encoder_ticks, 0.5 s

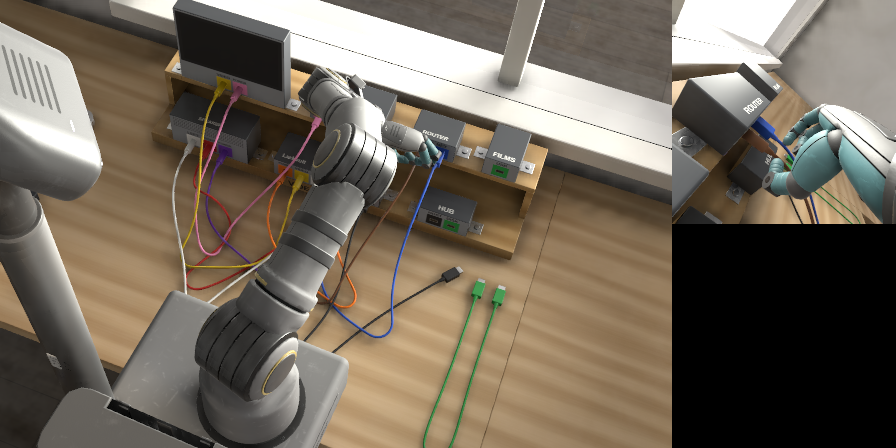R joints 15 58 39 83 -88 89 141, 560 -61 917, 12 -31 -94, 3 -95 31, 12, tips 14 22 91, 14 57 92, 6 37 62. Torso joints 582. Base. Camera -395 -268 2160, 53 19 -83, 39 -92 4
2222,2702,2495,2995,1046,3057,3653,12,14,22,91,14,57,92,6,37,62,582,0,0,2048

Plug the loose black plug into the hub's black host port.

2305,2559,2554,3198,1094,3059,3706,12,14,23,91,14,57,92,6,37,62,581,0,0,2048
